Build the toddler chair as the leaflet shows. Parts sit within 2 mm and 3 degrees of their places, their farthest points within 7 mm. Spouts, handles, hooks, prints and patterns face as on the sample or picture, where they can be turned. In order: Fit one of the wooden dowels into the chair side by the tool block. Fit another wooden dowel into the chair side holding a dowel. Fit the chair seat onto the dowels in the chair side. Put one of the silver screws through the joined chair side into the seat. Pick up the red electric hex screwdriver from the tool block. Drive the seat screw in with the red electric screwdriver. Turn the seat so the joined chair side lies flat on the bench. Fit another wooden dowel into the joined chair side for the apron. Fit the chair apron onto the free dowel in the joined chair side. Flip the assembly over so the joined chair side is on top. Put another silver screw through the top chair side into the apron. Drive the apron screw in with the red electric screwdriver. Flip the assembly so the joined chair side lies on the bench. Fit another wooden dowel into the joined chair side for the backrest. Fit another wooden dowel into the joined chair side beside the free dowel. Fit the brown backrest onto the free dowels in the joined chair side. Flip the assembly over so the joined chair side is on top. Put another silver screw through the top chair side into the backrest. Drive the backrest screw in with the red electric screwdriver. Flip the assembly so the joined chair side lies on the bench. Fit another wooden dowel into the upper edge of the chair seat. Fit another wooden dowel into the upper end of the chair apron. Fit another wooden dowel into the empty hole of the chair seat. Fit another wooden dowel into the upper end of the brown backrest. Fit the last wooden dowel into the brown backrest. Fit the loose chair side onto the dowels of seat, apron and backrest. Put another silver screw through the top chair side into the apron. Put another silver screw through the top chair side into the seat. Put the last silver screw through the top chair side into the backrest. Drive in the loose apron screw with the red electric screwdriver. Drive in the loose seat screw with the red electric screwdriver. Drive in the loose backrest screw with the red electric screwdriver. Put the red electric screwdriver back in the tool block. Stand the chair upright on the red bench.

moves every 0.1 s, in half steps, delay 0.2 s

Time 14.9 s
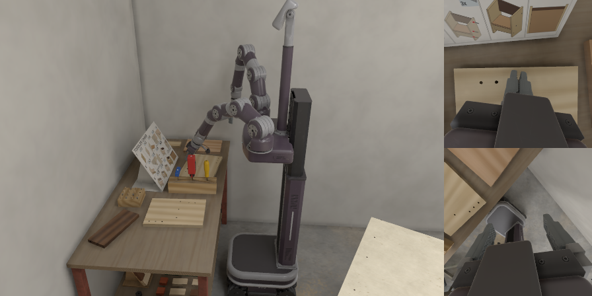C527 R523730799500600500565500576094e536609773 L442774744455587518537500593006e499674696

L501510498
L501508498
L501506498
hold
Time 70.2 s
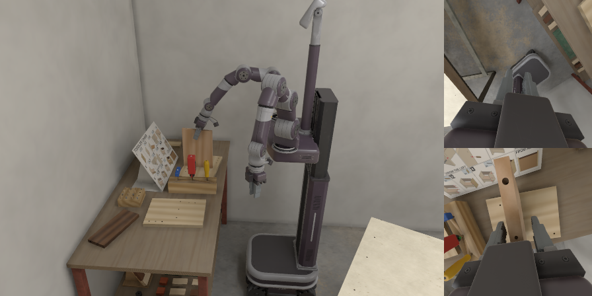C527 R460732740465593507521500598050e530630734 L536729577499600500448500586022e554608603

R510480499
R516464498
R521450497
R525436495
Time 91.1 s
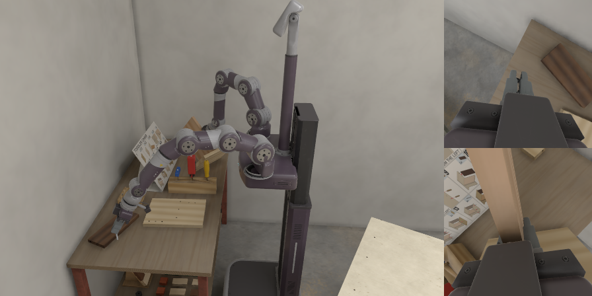C527 R466741743452578541565501576022e505629709 L386747538451586488478501597008e466651558

R503508502478500478500
R506510506479502477500
R506512506481504475500
R503516502478502478500
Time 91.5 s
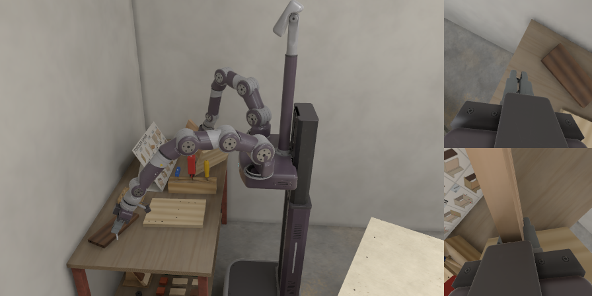C527 R466745744469591526567501574022e504627711 L386747538451586488478501597008e466651558

R503520502478504478500
R506520506480508480500
R506518509482510481500
R503514507486510486500
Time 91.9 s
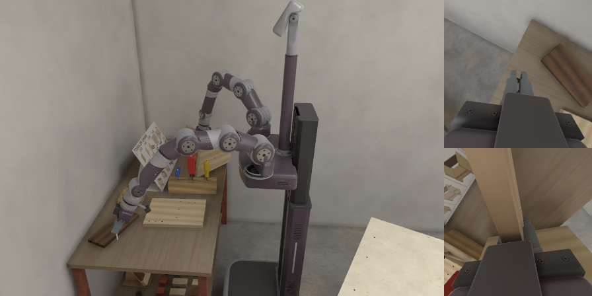C527 R466750745487599511569501572022e500633716 L386747538451586488478501597008e466651558

R503508507491510489500
R504502505494508494500
R504496501e487510516
R504490498497502498500
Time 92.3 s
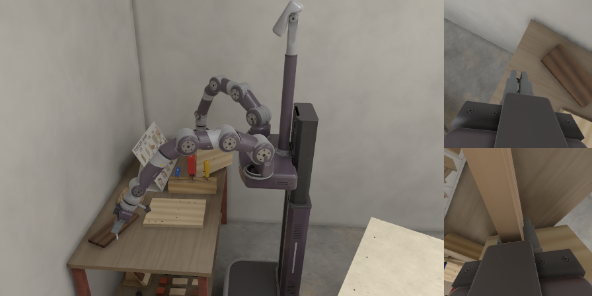C527 R466756748498600501575501566022e497641720 L386747538451586488478501597008e466651558

hold
hold
hold
hold
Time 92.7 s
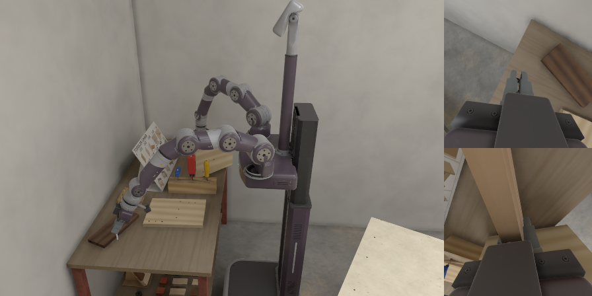C527 R466757749498600501577501564022e496642721 L386747538451586488478501597008e466651558

R505490496496500495500
R505494496494500494500
R503496495493500493500
R503498495494500491500
R505500496494500491500
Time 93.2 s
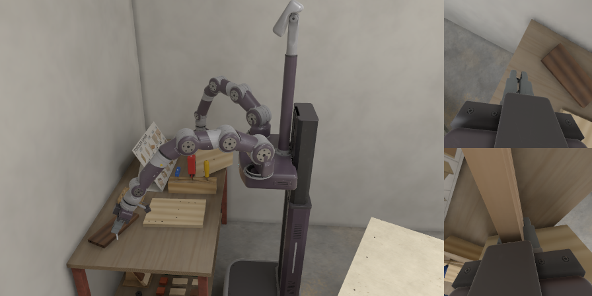C527 R466757749499600500576501564022e496642721 L386747538451586488478501597008e466651558

R506502494494500494500
R503500495495500497500
R504498493
R505496496496500495500
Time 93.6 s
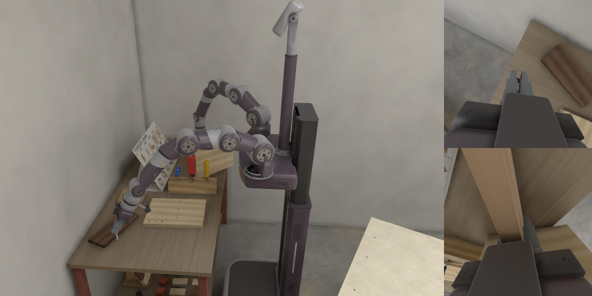C527 R466760749503600497577500564022e495646722 L386747538451586488478501597008e466651558

hold
hold
hold
hold
